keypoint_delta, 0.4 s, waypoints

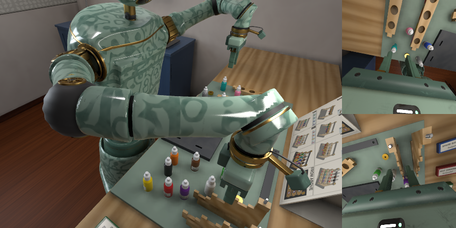R 142 396 230, 0 100 0, -53 0 -85, 36. L 280 361 816, 0 100 0, -52 0 -85, 36. Base. Camera 1347, 1 63 78, 100 -2 0

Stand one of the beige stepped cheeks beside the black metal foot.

R499561500500500499501499498 L500500500 B500500500
